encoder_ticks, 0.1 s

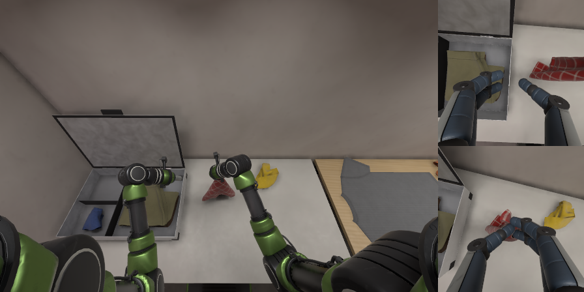R joints -24 1 114 29 -87 92, 511 -1 314, 49 0 -87, 27 -95 15, 0, tips 0 -2 145, 12 7 147, -12 9 144. L joints 14 -8 127 45 -102 82, 466 224 327, 41 0 -91, -2 -100 -1, 25, tips 0 22 145, 12 -21 146, -12 -21 146. Torso joints 837. Base. Head 0 52. Camera 108 1 1036, 62 0 -79, 0 -100 0
1774,2065,3349,2374,1062,3095,0,0,-2,145,12,7,147,-12,9,144,2207,1953,3491,2564,885,2984,25,0,22,145,12,-21,146,-12,-21,146,837,0,0,2048,2049,2639

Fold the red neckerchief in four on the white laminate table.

1780,1991,3363,2389,1091,3071,0,0,11,138,12,-7,141,-12,4,142,2192,1949,3474,2553,898,2980,25,0,22,145,12,-21,146,-12,-21,146,837,0,0,2048,2050,2639
